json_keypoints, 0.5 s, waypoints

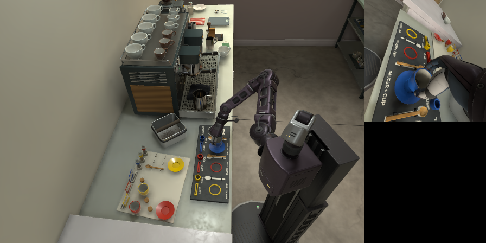R 191 -385 53, 0 0 -100, 80 59 0, 48, tips 13 9 105, 20 70 105, 5 69 105, -9 36 47, -18 35 43. Base. Camera 539 436 1208, -12 -66 -74, -96 27 -8
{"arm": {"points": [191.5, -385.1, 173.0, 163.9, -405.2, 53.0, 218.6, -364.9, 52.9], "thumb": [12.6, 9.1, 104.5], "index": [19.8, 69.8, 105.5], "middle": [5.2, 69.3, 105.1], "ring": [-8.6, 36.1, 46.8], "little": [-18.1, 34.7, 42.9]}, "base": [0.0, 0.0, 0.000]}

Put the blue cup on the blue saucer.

{"arm": {"points": [192.9, -387.7, 150.3, 170.7, -402.9, 30.3, 213.3, -370.8, 30.3], "thumb": [14.0, 28.1, 102.2], "index": [19.0, 60.6, 104.7], "middle": [5.2, 59.5, 103.1], "ring": [-8.9, 35.5, 47.1], "little": [-17.6, 33.9, 43.6]}, "base": [-0.1, 0.0, 0.000]}
